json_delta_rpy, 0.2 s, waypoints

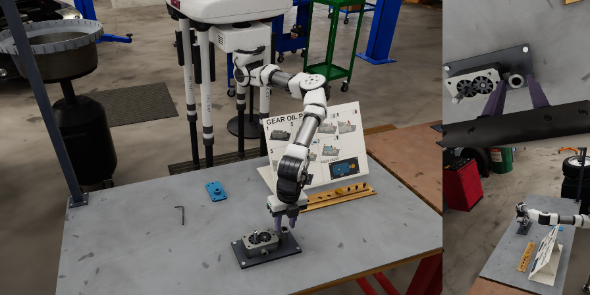R 840 -171 85, -1 1 -100, 10 99 1, 37. Base. Camera 1452 -618 872, -78 31 -55, 39 92 -3

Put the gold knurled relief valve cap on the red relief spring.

{"arm": {"position": {"x": -5.5, "y": 16.8, "z": 22.4}, "rotation": {"roll": 0.0, "pitch": -0.1, "yaw": 0.1}}, "base": {"forward": 0.0, "left": -0.1, "turn_left": 0.0}}
